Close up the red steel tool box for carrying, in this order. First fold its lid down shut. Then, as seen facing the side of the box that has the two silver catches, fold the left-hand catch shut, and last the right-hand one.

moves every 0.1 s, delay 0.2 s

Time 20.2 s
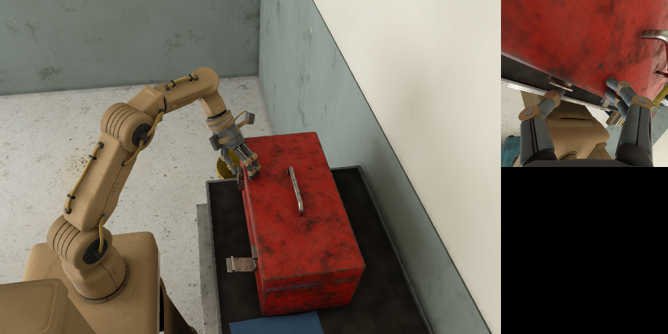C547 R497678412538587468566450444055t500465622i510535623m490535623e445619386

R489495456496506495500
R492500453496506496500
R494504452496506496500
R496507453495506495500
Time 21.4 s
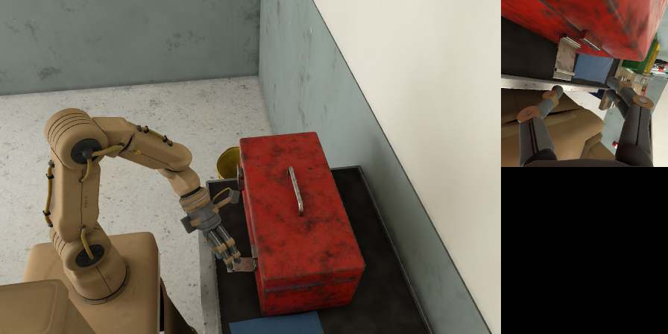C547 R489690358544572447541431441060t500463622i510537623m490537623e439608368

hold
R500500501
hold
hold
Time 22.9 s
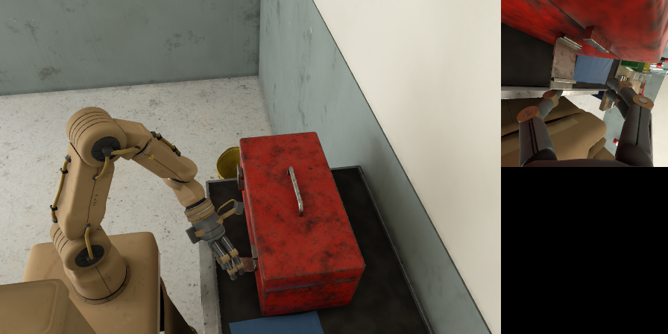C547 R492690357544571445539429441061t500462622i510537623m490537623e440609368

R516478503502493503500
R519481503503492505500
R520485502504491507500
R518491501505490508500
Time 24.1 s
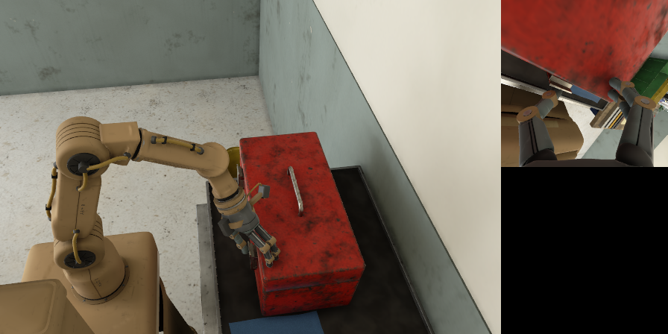C547 R505680358537588469567452443063t500463622i510540622m490540623e440607361

R505507502500506501500t500526493i500475497
R505507501501504501500t500521495i500478498m500478498
Rt500514498i500484499m500483499
R504507501t500507499i500488500m500488500
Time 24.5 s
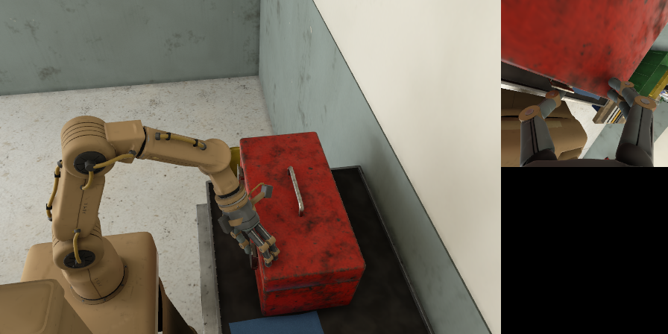C547 R506680359536586465563449441056t500469621i510538622m490538623e442608362

Rt500502500i500492500m500492500
R503506501502501502500t500500501i500494501m500494501
R500499500502497502500t500494502i500501502m500501502
R496491498502494502500t500480503i500510503m500514503
R492481498503496503500t500473500i500523501m500521501
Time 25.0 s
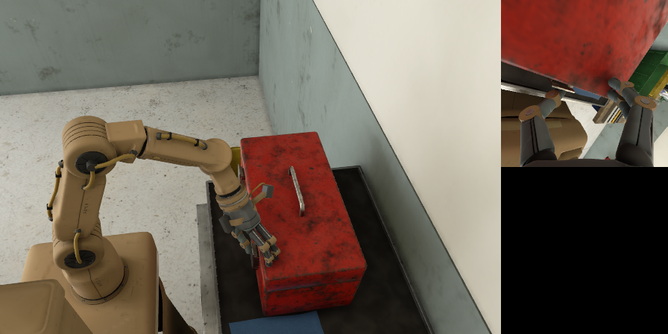C547 R506680359536586465563450441057t500467622i510538622m490538623e441608362

R487473499505499505500i500519500m500521499
R488467499505500507500i500515498m500513498
R490463499505500508500t500493498
R492462499506500508500t500496499m500502499
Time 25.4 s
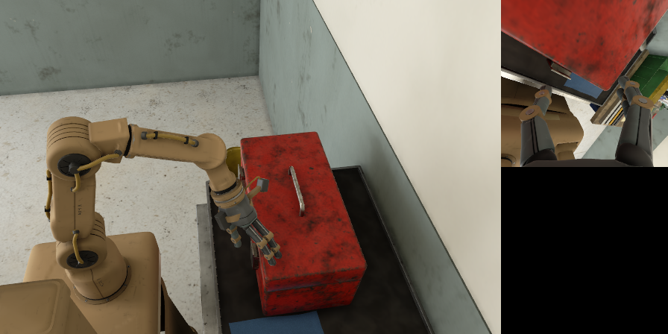C547 R502670358533590472569457442103t500441623i510557625m490559624e434605358

R493463500506500508500
R495471501504500507500
R497481501503500505500
R499491501
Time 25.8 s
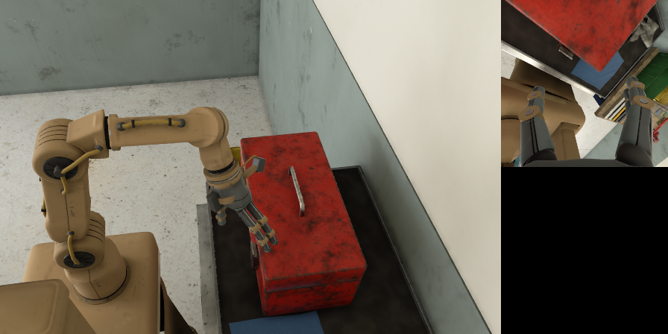C547 R498654357523596482573471439106t500436622i510562623m490562623e434605357

hold
hold
hold
hold
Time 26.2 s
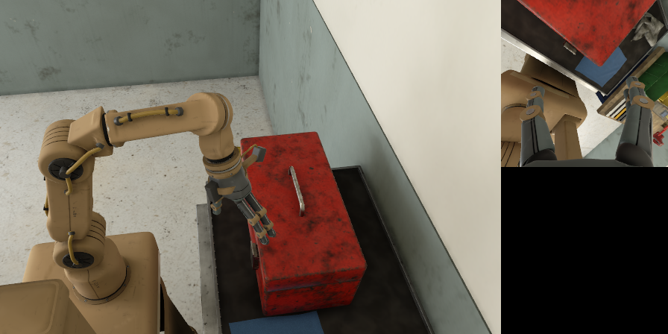C547 R498650357520597484574474438106t500436622i510562623m490563623e435606357

hold
hold
hold
hold
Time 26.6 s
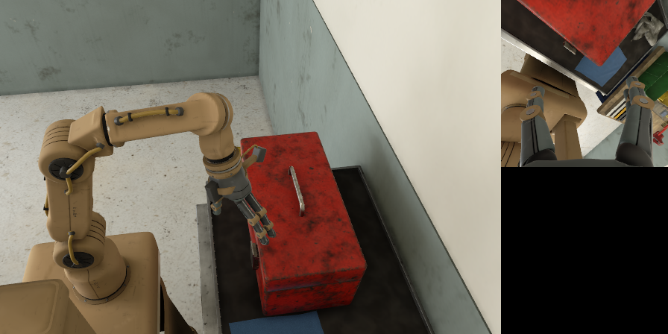C547 R498650357520597483574474438106t500436622i510562623m490563623e435606357

hold
hold
hold
hold
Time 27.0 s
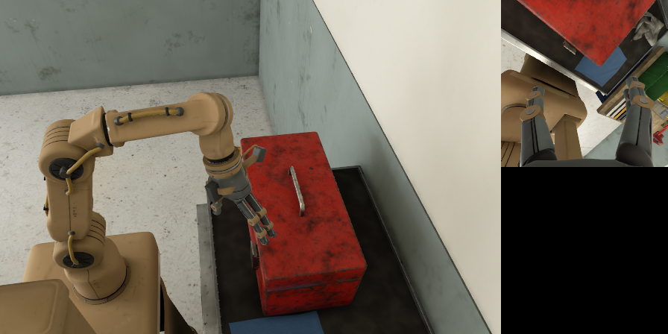C547 R498650357520597483574474438106t500436622i510562623m490563623e435606357

done
